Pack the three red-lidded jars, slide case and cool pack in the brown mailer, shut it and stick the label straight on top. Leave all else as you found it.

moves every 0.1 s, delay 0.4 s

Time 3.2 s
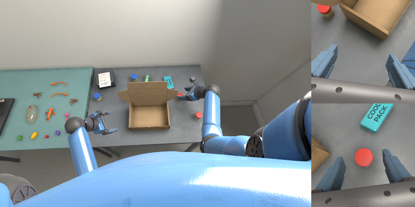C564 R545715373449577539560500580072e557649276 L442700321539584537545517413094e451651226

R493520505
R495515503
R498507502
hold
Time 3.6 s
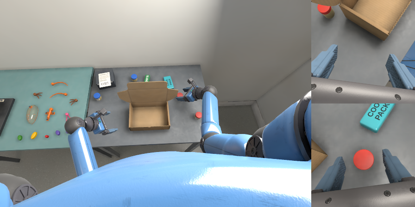C564 R542724376449577539560500580072e557648280 L442700321539584537545518413094e452651226

hold
R500500499500500500464
R500500500
hold
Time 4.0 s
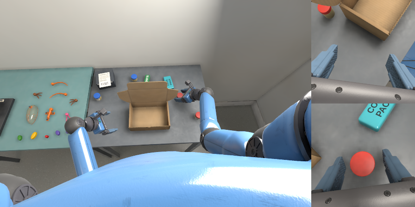C564 R541727376449577539560500580072e558647283 L442700321539584537545517413094e451651226

hold
hold
hold
hold
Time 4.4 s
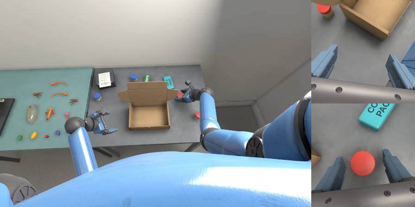C564 R541727376449577539560500580060e558647283 L442700321539584537545517413094e451651226

hold
hold
R500500500500500500490
hold
hold
